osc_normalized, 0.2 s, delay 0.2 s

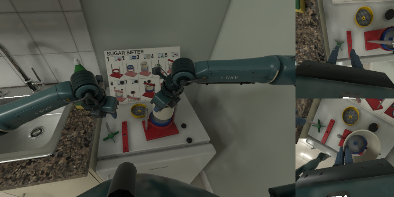R 449 -103 1048, 26 23 -94, 67 -75 0, 4. L 464 95 1022, 28 -9 -95, -29 -96 0, 36. Base. Head -8 43. Camera 112 -12 1425, 72 -11 -68, -15 -99 0

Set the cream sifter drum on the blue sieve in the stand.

[0.004, 0.003, -0.008, 0.000, 0.000, 0.000, 1.00, 0.000, 0.000, 0.000, 0.000, 0.000, 0.000, 0.35, 0.000, 0.000, 0.000, 0.000, 0.000]
